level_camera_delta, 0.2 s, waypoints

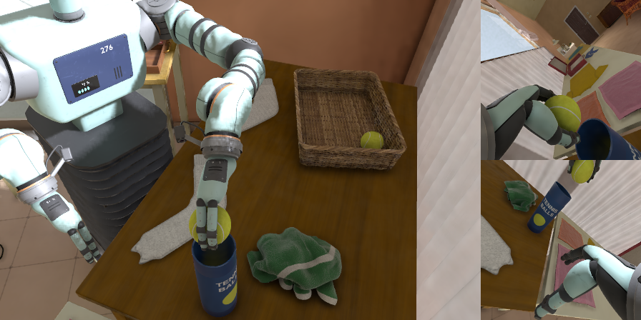R -312 578 364, 0 100 0, 72 0 -70, 81, tips 13 -10 103, 18 89 104, 3 90 105. L -46 457 306, -1 94 -34, 6 34 94, 54, tips 13 -6 104, 17 -73 105, 3 -72 105. Base. Camera 1514, 0 70 71, 100 0 0

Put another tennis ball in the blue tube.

R500500500 L501500502500500500485t501487500i500509500m500505500 B500500500
